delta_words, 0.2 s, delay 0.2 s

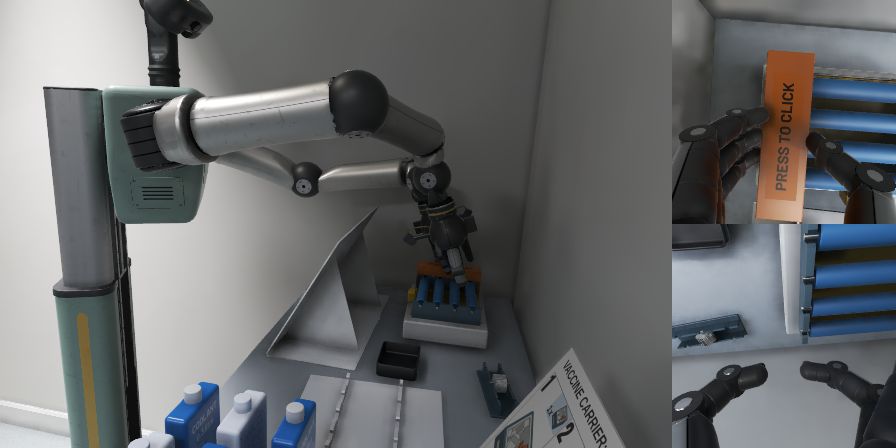R 281 337 947, 35 94 -4, 22 -4 97, 27, tips 0 -23 129, 23 103 129, 0 21 131, -23 103 129. L 302 373 1169, 34 94 -6, -23 2 -97, 38, tips 0 29 144, 23 -23 146, 0 -27 147, -23 -27 147. Base. Camera 499, 1 23 97, 100 -3 0

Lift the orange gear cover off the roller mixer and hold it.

R right 0 close 1t500500500i500500500m500500500r500500500 L left 1 down 1 near 1 tipaway 0 open 4t500502500i500497501m500498499r500499501 B500500500
